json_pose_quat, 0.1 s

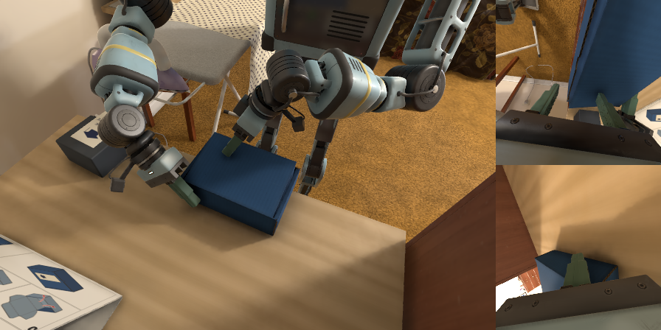R 575 -153 47, 13 70 -70, -4 -70 -71, 0. L 420 -113 101, 8 -44 -89, 99 -6 12, 70. Base. Camera 838 43 565, -60 -17 -78, -33 94 4
{"right": {"position": [0.575, -0.153, 0.047], "rotation": [0.385, -0.921, 0.042, -0.052], "gripper": 0.000}, "left": {"position": [0.420, -0.113, 0.101], "rotation": [0.194, 0.718, 0.657, -0.125], "gripper": 0.070}, "base": [0.000, 0.000, 0.000]}

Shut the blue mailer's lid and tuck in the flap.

{"left": {"position": [0.418, -0.113, 0.087], "rotation": [0.166, 0.713, 0.664, -0.151]}}
